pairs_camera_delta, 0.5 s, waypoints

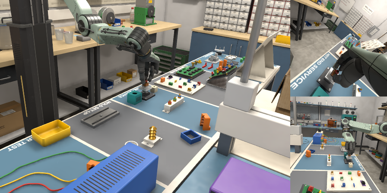R 4 -83 1249, -3 88 47, 45 -40 80, 23, tips 20 34 148, 31 76 149, 8 76 149, -13 50 72. Camera 1412, 6 -91 -41

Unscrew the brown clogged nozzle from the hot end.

position x=+0 y=+0 z=+0 rotation rx=-1.5 ry=+21.5 rz=+10.1 grip=-3 thumb thumb_x=-1 thumb_y=+3 thumb_z=+0 index index_x=-1 index_y=+2 index_z=+1 middle middle_x=+0 middle_y=+0 middle_z=+1 ring ring_x=+0 ring_y=-2 ring_z=+7
